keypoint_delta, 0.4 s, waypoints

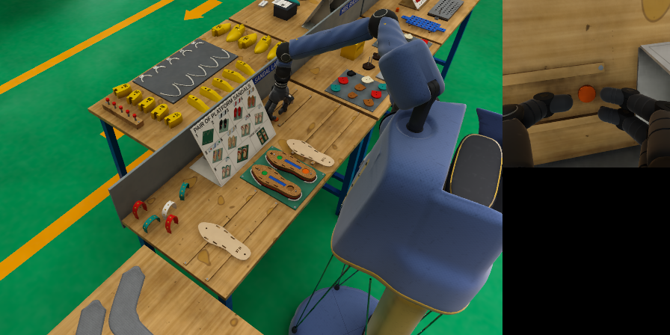R 133 1459 1660, -8 99 -8, -73 -11 -67, 35, tips 0 -30 159, 15 28 160, -15 28 160. Base. Camera 1484, 0 74 67, 100 0 0

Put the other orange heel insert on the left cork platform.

R500523498491499492509502508t500507500i500495500m500495500 B499500500
